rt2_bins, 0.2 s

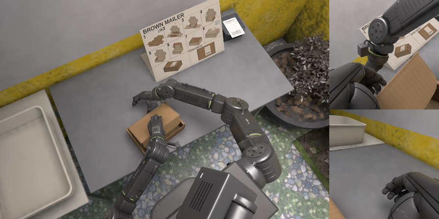R 583 -99 842, -18 50 -85, 94 35 0, 66, tips 13 0 105, 18 79 105, 4 79 106, -11 79 102, -23 78 90. L 432 -107 912, 16 -30 -94, -88 40 -27, 60, tips 13 -4 105, 17 -77 106, 3 -76 105, -10 -77 102, -23 -77 91. Base. Camera 145 100 2050, 28 -22 -93, -62 -78 0

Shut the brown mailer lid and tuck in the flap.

0 128 128 128 128 128 128 25 128 128 128 128 128 128 128 128 128 128 128 128 128 128 128 127 126 121 128 119 139 111 128 128 128 128 128 128 128 128 128 128 128 128 128 128 128 128 128 128
